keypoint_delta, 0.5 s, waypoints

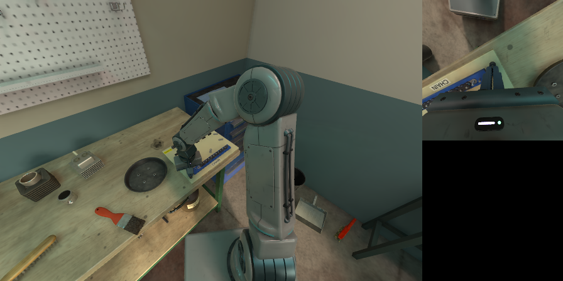R -98 605 401, 0 100 1, -95 0 -33, 3. Base. Camera 643, 0 70 72, 100 0 0

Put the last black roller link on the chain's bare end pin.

R491501492504500502496500499 B500500500
